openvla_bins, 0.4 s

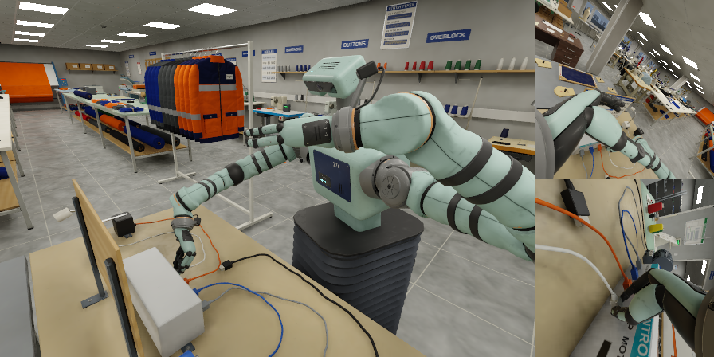R -256 262 735, -41 91 -4, 68 28 -68, 4, tips 13 26 104, 13 47 105, 6 38 53. L 13 -86 452, -45 -17 88, 87 -30 39, 81, tips 13 10 103, 18 -89 104, 3 -89 105. Base. Camera 565, 1 -93 -36

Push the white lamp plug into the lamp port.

126 129 128 129 127 128 0 129 130 127 128 126 127 128 128 128 128 128 128 128 128 128 255 128 128 128 128 128 128 128 128 128 128 128 128
